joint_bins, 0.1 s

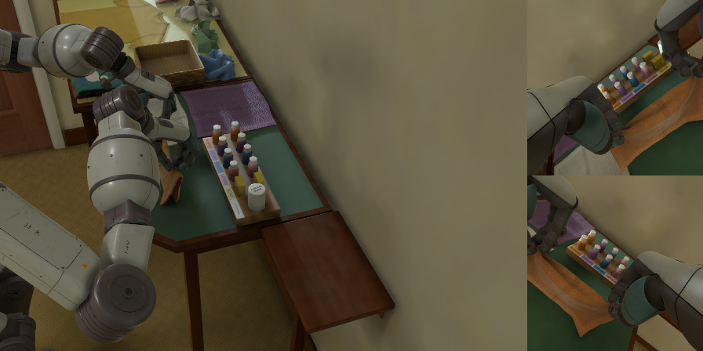R joints 69 38 -67 131 27 -94 67, 555 -20 143, -1 0 -100, 99 15 -1, 4, tips 21 52 151, 30 72 154, 6 81 153. L joints 43 45 -34 135 28 -89 45, 558 165 140, -1 0 -100, -99 14 1, 1, tips 22 -44 154, 30 -65 155, 6 -65 154. Torso joints 489. Base. Camera 379 -1128 1134, 26 68 -68, 94 -33 3

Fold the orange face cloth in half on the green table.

127 129 127 129 122 130 128 0 128 128 128 128 128 128 128 128 128 127 128 127 129 123 132 128 0 128 128 128 128 128 128 128 128 128 128 128 128 128
